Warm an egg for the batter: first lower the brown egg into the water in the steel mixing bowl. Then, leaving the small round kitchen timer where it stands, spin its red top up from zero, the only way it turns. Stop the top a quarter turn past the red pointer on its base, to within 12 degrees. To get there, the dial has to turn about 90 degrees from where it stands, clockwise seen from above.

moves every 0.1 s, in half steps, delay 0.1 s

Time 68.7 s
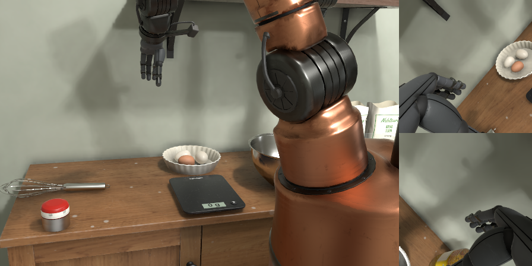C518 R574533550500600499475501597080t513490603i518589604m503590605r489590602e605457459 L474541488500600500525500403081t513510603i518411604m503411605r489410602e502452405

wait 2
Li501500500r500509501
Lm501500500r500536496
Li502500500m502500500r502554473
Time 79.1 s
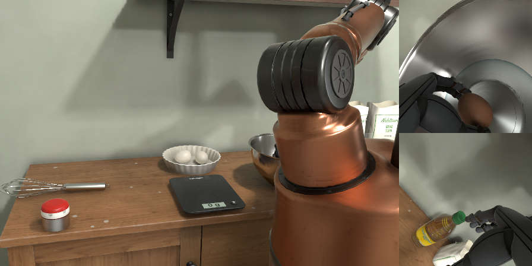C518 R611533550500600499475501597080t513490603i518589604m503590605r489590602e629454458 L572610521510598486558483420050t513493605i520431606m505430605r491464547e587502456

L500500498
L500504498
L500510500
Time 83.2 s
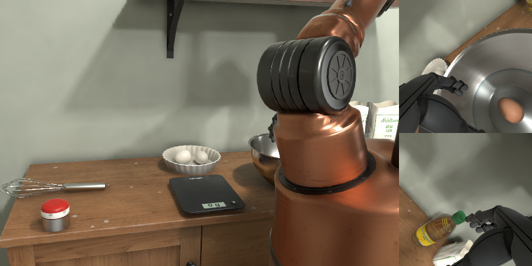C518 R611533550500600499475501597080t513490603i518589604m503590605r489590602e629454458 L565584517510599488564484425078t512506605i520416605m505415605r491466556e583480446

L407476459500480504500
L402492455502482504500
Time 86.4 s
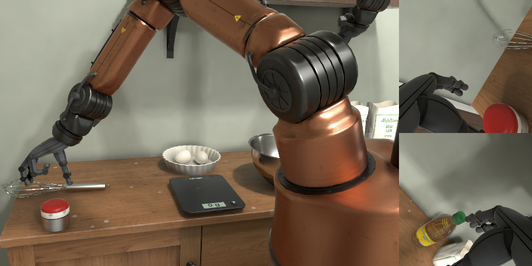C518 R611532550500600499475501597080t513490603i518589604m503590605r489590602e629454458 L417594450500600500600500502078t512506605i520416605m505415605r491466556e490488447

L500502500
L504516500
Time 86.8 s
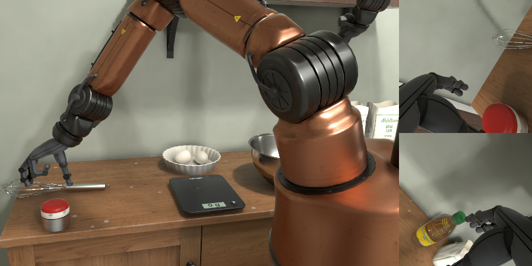C518 R611532550500600499475501597080t513490603i518589604m503590605r489590602e629454458 L418597450500600500600500502078t512506605i520416605m505415605r491466556e490491448

L504546500
L504544500
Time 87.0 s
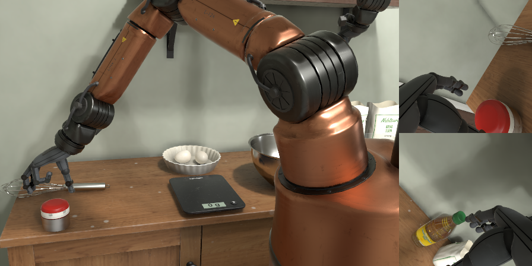C518 R611533550500600499475501597080t513490603i518589604m503590605r489590602e629454458 L418602450500600500600500502078t512506605i520416605m505415605r491466556e489495450

L502540500
L500534500
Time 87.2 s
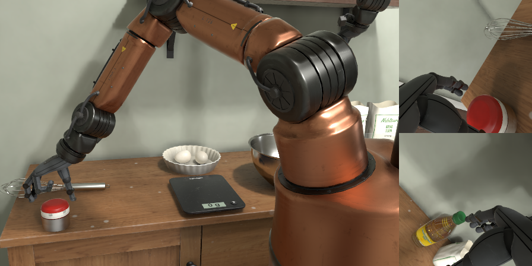C518 R611533550500600499475501597080t513490603i518589604m503590605r489590602e629454458 L419607450500600500600500502078t512506605i520416605m505415605r491466556e488499451

L500526500e501528512
L500514500e503518510
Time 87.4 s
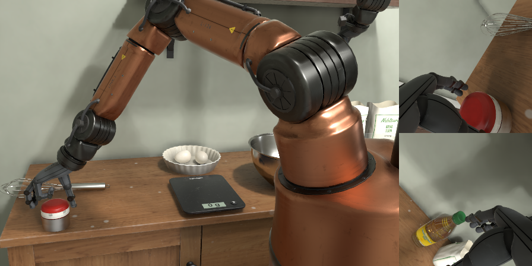C518 R611533550500600499475501597080t513490603i518589604m503590605r489590602e629454458 L419611450500600500600500503078t512506605i520416605m505415605r491466556e488502452

Le502506504
hold
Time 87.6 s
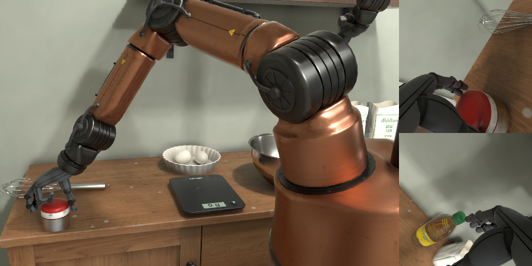C518 R611532550500600499475501597080t513490603i518589604m503590605r489590602e629454458 L419612450500600500600500502078t512506605i520416605m505415605r491466556e488503452

Lt500496500i500505500m500505500
hold
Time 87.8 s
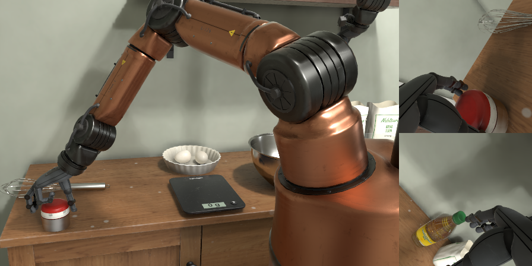C518 R611533550500600499475501597080t513490603i518589604m503590605r489590602e629454458 L419612450500600500600500502077t512506605i520416606m505415605r491466556e488503452

Lt500496500m500505500
Lt500497500i500504500m500505500
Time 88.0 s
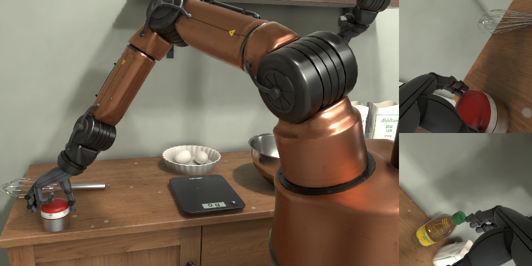C518 R611532550500600499475501597080t513490603i518589604m503590605r489590602e629454458 L419612450500600500600500502069t512502605i520421606m505420605r491466556e488503452

Lt500497500i500504500m500505500
Lt500497500i500504500m500505500
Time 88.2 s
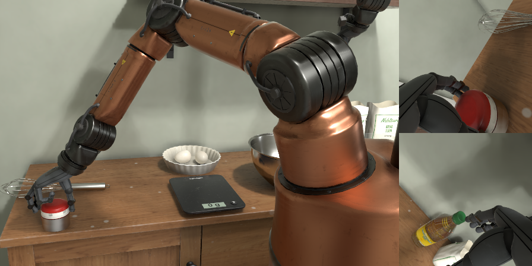C518 R611532550500600499475501597080t513490603i518589604m503590605r489590602e629454458 L419612450500600500600500502066t512500605i520423606m505422605r491466556e488503452

Lt500497500i500504500m500505500
Lt500502500i500504500m500505500
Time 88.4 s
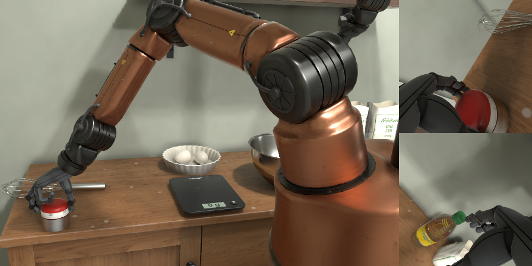C518 R611532550500600499475501597080t513490603i518589604m503590605r489590602e629454458 L419612450500600500600500502062t513499605i520425606m505425605r491466556e488503452

Li500504500m500505500
Li500504500m501500500
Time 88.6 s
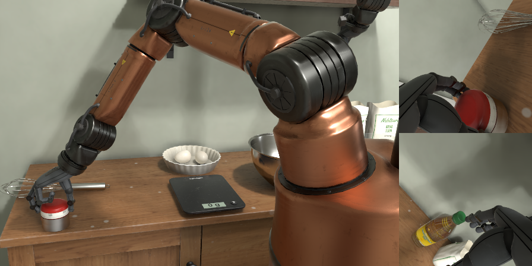C518 R611533550500600499475501597080t513490603i518589604m503590605r489590602e629454458 L419612450500600500600500502060t513499605i520427606m505427605r491466556e488503452

Li500504500m500499500
Lt500501500i500505500
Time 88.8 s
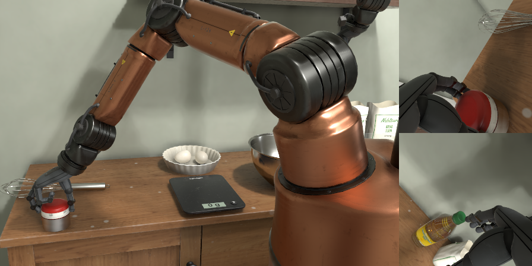C518 R611533550500600499475501597080t513490603i518589604m503590605r489590602e629454458 L419612450500600500600500502060t512502605i520429606m505428605r491466556e488503452

Lt500494501i500503500m500504500
Lt501480500i499508499m500511498r500500498
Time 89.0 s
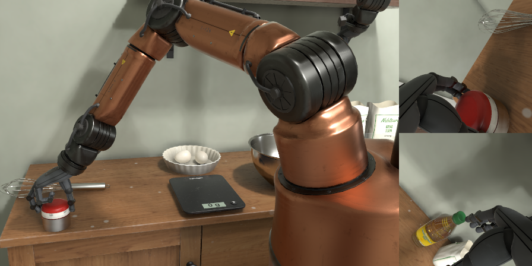C518 R611533550500600499475501597080t513490603i518589604m503590605r489590602e629454458 L419612450500600500600500502061t512502605i520431606m505427605r491466556e488503452

Lt502467498i499514498m500516497
Lt502466496i498516497m500515496r500500497
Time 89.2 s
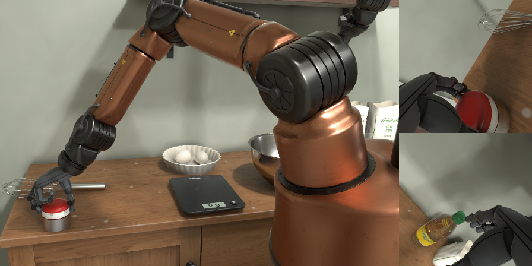C518 R611533550500600499475501597080t513490603i518589604m503590605r489590602e629454458 L419612450500600500600500502056t512499605i520431605m505430605r491466555e488503452

Lt502466496i498518497m500516496
Lr500500498
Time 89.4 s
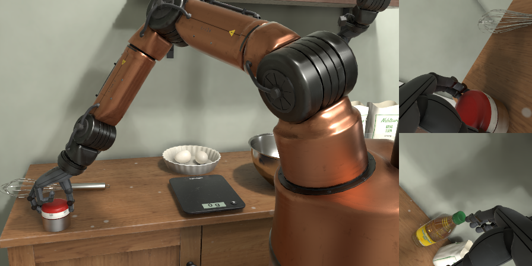C518 R611533550500600499475501597080t513490603i518589604m503590605r489590602e629454458 L419612450500600500600500502055t513498605i520431605m505431605r491466553e488503452

Lr500500498
Lr500500498
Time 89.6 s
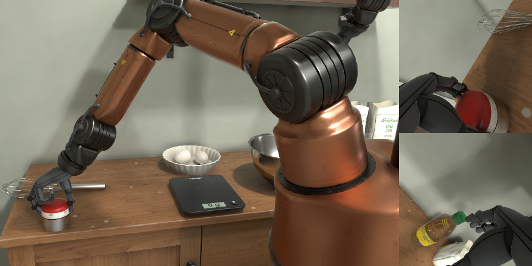C518 R611533550500600499475501597080t513490603i518589604m503590605r489590602e629454458 L419612450500600500600500502055t513498605i520431605m505431605r491466552e488503452

hold
Lr500500498
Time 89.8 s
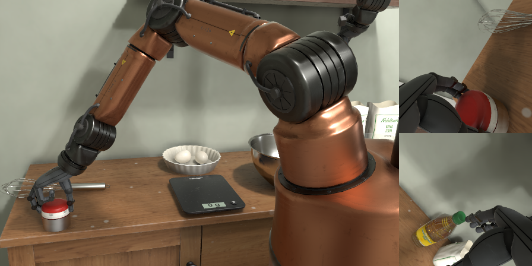C518 R611533550500600499475501597080t513490603i518589604m503590605r489590602e629454458 L419612450500600500600500502055t513498605i520431605m505431605r491466551e488503452

L500504498
L500510500
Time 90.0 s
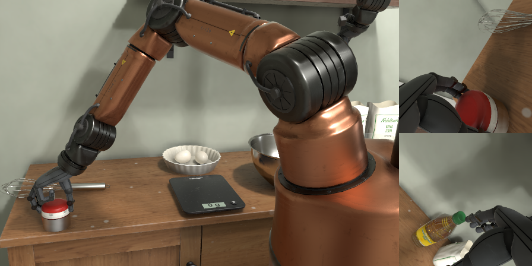C518 R611533550500600499475501597080t513490603i518589604m503590605r489590602e629454458 L419612450500600500600500502055t513498605i520431605m505431605r492466550e488503452

L500516500t501467496r500499498
L500518498
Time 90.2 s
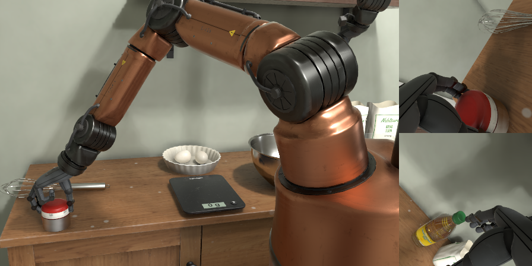C518 R611532550500600499475501597080t513490603i518589604m503590605r489590602e629454458 L419612450500600500600500502055t512499605i520432605m505431605r492466549e488504452

L502518498500508500500
L502518500498518500500
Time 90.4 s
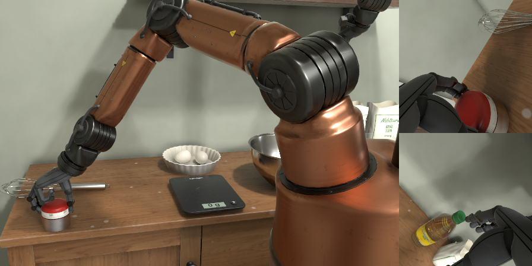C518 R611532550500600499475501597080t513490603i518589604m503590605r489590602e629454458 L418612450500600500600500502055t512499605i520432605m505432604r491465548e487503452

L502520498498528498500t502465496i499516498r500499499
L502520498498536498500
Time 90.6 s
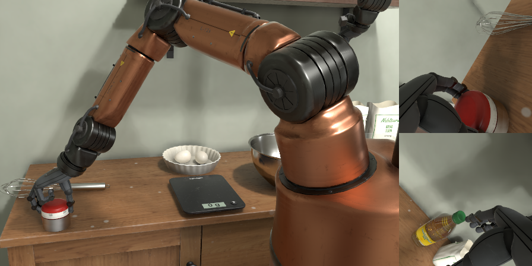C518 R611533550500600499475501597080t513490603i518589604m503590605r489590602e629454458 L418612450499600500600501496055t512499605i520433605m505432604r491465547e486503451

L502520498498544500500
L502520500500548500500
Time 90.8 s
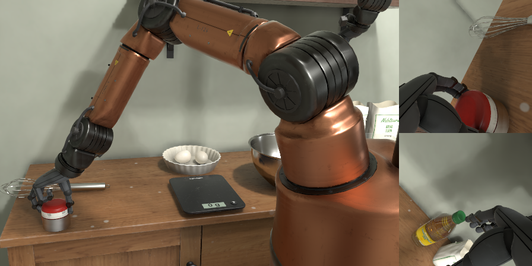C518 R611533550500600499475501597080t513490603i518589604m503590605r489590602e629454458 L418612450500600500599500484055t513500605i520433605m505432604r491465547e483502447

L502520500500550498500
L502520500498548498500
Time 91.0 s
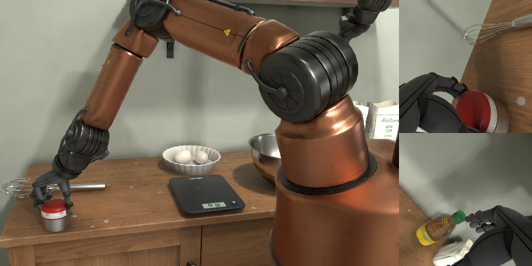C518 R611533550500600499475501597080t513490603i518589604m503590605r489590602e629454458 L419612451500600501593501463055t513500605i520433605m505432604r491464547e477500440

L502520498498546500500
L502520498500544500500
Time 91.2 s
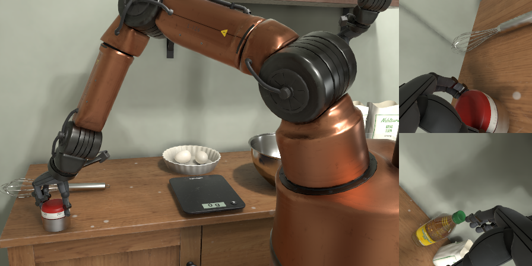C518 R611532550500600499475501597080t513490603i518589604m503590605r489590602e629454458 L419612451500600500588500452055t514500605i520433605m505432604r491464547e476499437

L502522498500544500500
L502522498498542500500
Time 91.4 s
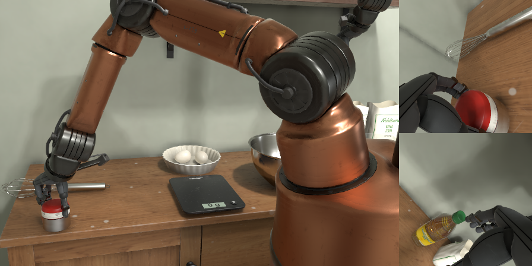C518 R611533550500600499475501597080t513490603i518589604m503590605r489590602e629454458 L419612451500600500579501438055t514500605i520433605m505432604r491464547e473499433

L502520498498542498500
L502520498500542498500
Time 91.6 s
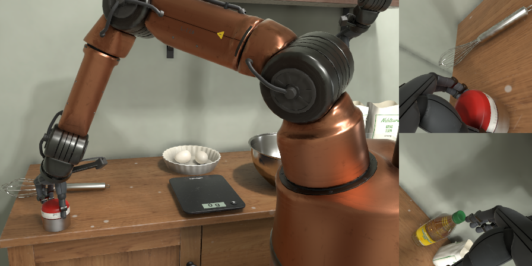C518 R611532550500600499475501597080t513490603i518589604m503590605r489590602e629454458 L419612451499600500566501425055t514500605i520433605m505432604r491464547e470500427

L502520498500544500500
L502522498498548500500
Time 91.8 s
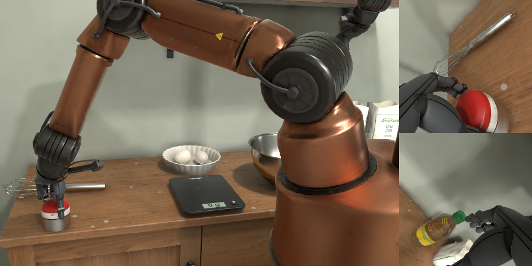C518 R611532550500600499475501597080t513490603i518589604m503590605r489590602e629454458 L419612451500600501553501415055t515500605i520433605m505433604r491464547e468501425

L502522498498552500500
L502520498500552498500
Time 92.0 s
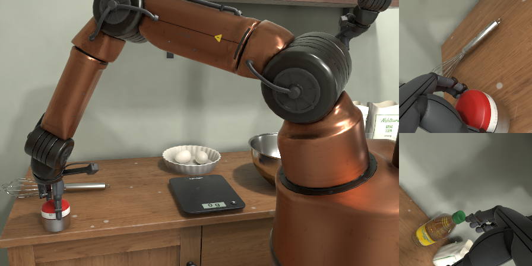C518 R611532550500600499475501597080t513490603i518589604m503590605r489590602e629454458 L419612451499600500538501407055t515500605i520433605m505433604r491464547e467504424

L502522498500548498500
L502522496498542500500
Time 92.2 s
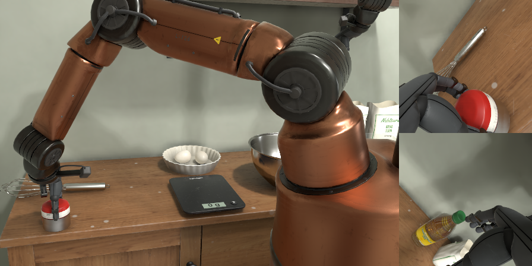C518 R611532550500600499475501597080t513490603i518589604m503590605r489590602e629454458 L419612452500600501524501403055t515500605i520433605m505433604r491464547e467505424

L502522496498532500500
L502522496498524498500
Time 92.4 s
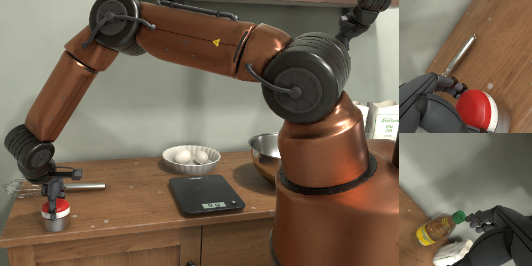C518 R611532550500600499475501597080t513490603i518589604m503590605r489590602e629454458 L420612452499600500506500400055t516500605i520433605m505433604r491464547e466509424

L502520496500514498500
hold
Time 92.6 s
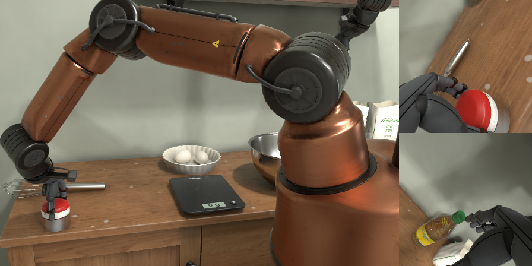C518 R611532550500600499475501597080t513490603i518589604m503590605r489590602e629454458 L420613452500600500499500400055t516500605i520433605m505433604r491464547e466510424

hold
L500520496498502500500
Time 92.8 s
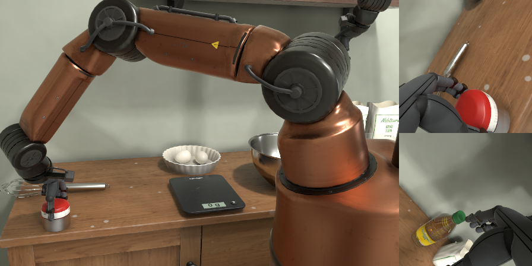C518 R611532550500600499475501597080t513490603i518589604m503590605r489590602e629454458 L420612452500600501498501400055t516500605i520433605m505433604r491464547e466510424

Lt499473498i499511498m500511498
L500510496t499491501i500504500m500504500
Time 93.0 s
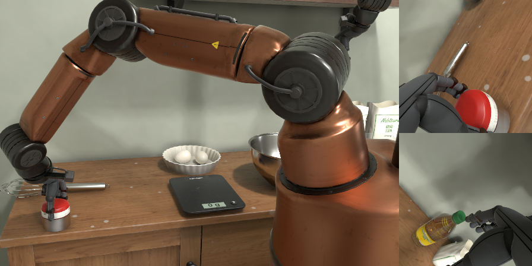C518 R611532550500600499475501597080t513490603i518589604m503590605r489590602e629454458 L420612452500600500498500400055t516500605i520433605m505433604r491464547e466510424

L500502496t500501500i500499500m500499500
L500500496t500503500i500497500m500497500
